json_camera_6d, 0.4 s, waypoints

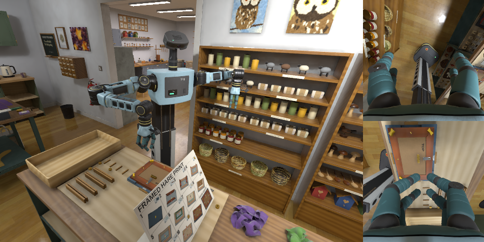R -187 137 914, -4 91 42, -53 34 -78, 12, tips 18 -14 131, 19 14 131, -19 14 131, -19 -14 131. L 385 -126 1273, -4 91 42, -26 40 -88, 112, tips 19 66 131, 19 -66 131, -19 -66 131, -19 66 131. Base. Camera 787, 4 -91 -42
{"right": {"position": [-0.187, 0.137, 0.914], "rotation": [0.848, 0.251, -0.467, -0.528, 0.340, -0.778], "gripper": 0.012, "thumb": [0.018, -0.014, 0.131], "index": [0.019, 0.014, 0.131], "middle": [-0.019, 0.014, 0.131], "ring": [-0.019, -0.014, 0.131]}, "left": {"position": [0.385, -0.126, 1.273], "rotation": [0.964, 0.146, -0.221, -0.262, 0.399, -0.879], "gripper": 0.112, "thumb": [0.019, 0.066, 0.131], "index": [0.019, -0.066, 0.131], "middle": [-0.019, -0.066, 0.131], "ring": [-0.019, 0.066, 0.131]}, "base": [0.000, 0.000, 0.000]}

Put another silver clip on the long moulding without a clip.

{"right": {"position": [-0.188, 0.138, 0.913], "rotation": [0.848, 0.251, -0.466, -0.528, 0.340, -0.778], "gripper": 0.012, "thumb": [0.018, -0.014, 0.131], "index": [0.019, 0.014, 0.131], "middle": [-0.019, 0.014, 0.131], "ring": [-0.019, -0.014, 0.131]}, "left": {"position": [0.384, -0.127, 1.272], "rotation": [0.964, 0.146, -0.221, -0.262, 0.399, -0.879], "gripper": 0.112, "thumb": [0.019, 0.066, 0.131], "index": [0.019, -0.066, 0.131], "middle": [-0.019, -0.066, 0.131], "ring": [-0.019, 0.066, 0.131]}, "base": [0.001, 0.013, -0.041]}
